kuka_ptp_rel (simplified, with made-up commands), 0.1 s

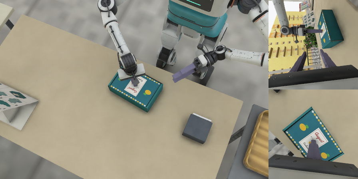R joints 83 24 -91 76 87 -81 10, 539 -108 875, 1 7 -100, 67 -74 -4, 0. L joints 68 60 -115 136 -46 -52 23, 449 83 970, 82 -55 -15, -17 2 -99, 62. Torso joints 369. Base. Camera 974 246 2275, -27 -23 -94, -48 87 -7

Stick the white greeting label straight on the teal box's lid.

R: PTP_REL {A1 0.50, A2 0.47, A3 0.18, A4 1.31, A5 0.22, A6 -0.51, A7 0.82}
L: PTP_REL {A1 0.08, A2 0.43, A3 0.21, A4 0.16, A5 0.11, A6 0.38, A7 -0.02}
